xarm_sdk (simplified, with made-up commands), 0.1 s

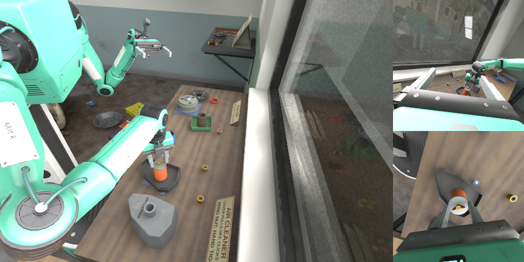R 428 -251 836, -1 0 -100, 97 26 -1, 46. L 449 105 1117, 44 -90 -7, -89 -44 14, 110. Camera 478 -768 1414, 13 75 -64, 99 -15 2
right.set_servo_cartesian([428.0, -250.8, 836.2, -179.3, -0.2, 105.0])
right.set_gripper_position(352)
left.set_servo_cartesian([448.8, 104.6, 1117.4, 116.7, -80.8, -0.5])
left.set_gripper_position(850)

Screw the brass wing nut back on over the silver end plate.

right.set_servo_cartesian([427.6, -250.9, 836.3, -179.3, -0.3, 105.0])
right.set_gripper_position(197)
left.set_servo_cartesian([448.7, 104.9, 1117.4, 116.3, -80.8, -0.1])
